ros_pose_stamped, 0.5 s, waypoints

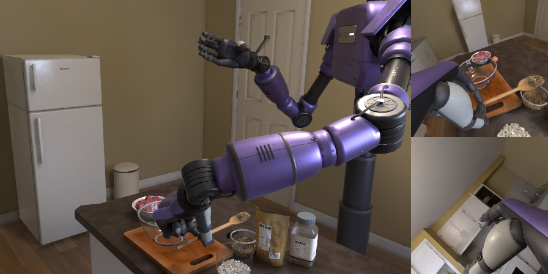R 650 -34 689, 10 98 15, 96 -13 24, 168, tips 26 -19 216, 37 182 218, 7 183 219, -22 184 213, -49 181 180. L 686 688 120, -22 -29 -93, -72 69 -5, 0, tips 29 -66 196, 32 -94 198, 11 -78 115, -17 -74 103, -36 -67 95. Camera 583 1731 702, 8 -97 -25, -100 -9 2
right_pose: {position: {x: 0.6499, y: -0.0341, z: 0.6892}, orientation: {x: -0.426, y: -0.492, z: -0.620, w: 0.438}}
right_gripper: {position: 0.1680}
right_thumb: {thumb_x: 0.0262, thumb_y: -0.0185, thumb_z: 0.2162}
right_index: {index_x: 0.0369, index_y: 0.1823, index_z: 0.2183}
right_middle: {middle_x: 0.0070, middle_y: 0.1831, middle_z: 0.2193}
right_ring: {ring_x: -0.0219, ring_y: 0.1838, ring_z: 0.2128}
right_little: {little_x: -0.0491, little_y: 0.1807, little_z: 0.1800}
left_pose: {position: {x: 0.6857, y: 0.6877, z: 0.1197}, orientation: {x: 0.379, y: -0.906, z: 0.094, w: 0.161}}
left_gripper: {position: 0.0000}
left_thumb: {thumb_x: 0.0291, thumb_y: -0.0660, thumb_z: 0.1958}
left_index: {index_x: 0.0317, index_y: -0.0942, index_z: 0.1979}
left_middle: {middle_x: 0.0114, middle_y: -0.0778, middle_z: 0.1149}
left_ring: {ring_x: -0.0174, ring_y: -0.0736, ring_z: 0.1027}
left_little: {little_x: -0.0361, little_y: -0.0666, little_z: 0.0946}

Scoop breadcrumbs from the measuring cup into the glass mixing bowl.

right_pose: {position: {x: 0.6501, y: -0.0343, z: 0.6891}, orientation: {x: -0.426, y: -0.493, z: -0.620, w: 0.438}}
right_thumb: {thumb_x: 0.0261, thumb_y: -0.0185, thumb_z: 0.2162}
left_pose: {position: {x: 0.6909, y: 0.6888, z: 0.1257}, orientation: {x: 0.382, y: -0.905, z: 0.094, w: 0.163}}
left_gripper: {position: 0.0003}
left_thumb: {thumb_x: 0.0313, thumb_y: -0.0809, thumb_z: 0.1889}
left_index: {index_x: 0.0342, index_y: -0.0812, index_z: 0.1909}
left_middle: {middle_x: 0.0113, middle_y: -0.0779, middle_z: 0.1148}
left_ring: {ring_x: -0.0178, ring_y: -0.0739, ring_z: 0.1018}
left_little: {little_x: -0.0349, little_y: -0.0669, little_z: 0.0946}
